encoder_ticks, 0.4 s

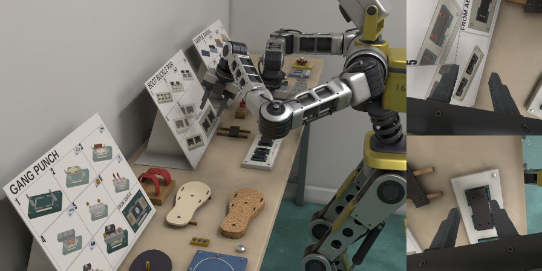R joints 87 1 -88 98 86 -97 7, 342 64 84, 4 -8 -100, -100 0 -4, 46. L joints 69 42 -53 106 -115 99 -36, 506 182 147, 36 -9 -93, -93 -3 -36, 47. Torso joints 391. Base. Camera 77 1832 766, 24 -89 -38, -96 -27 1
3041,2060,1047,3164,3024,942,2123,46,2830,2524,1443,3256,737,3171,1633,47,391,0,0,2048

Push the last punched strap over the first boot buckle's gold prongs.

3084,2306,1072,3397,2976,975,2104,47,2763,2404,1452,3216,805,3129,1768,47,389,0,0,2048
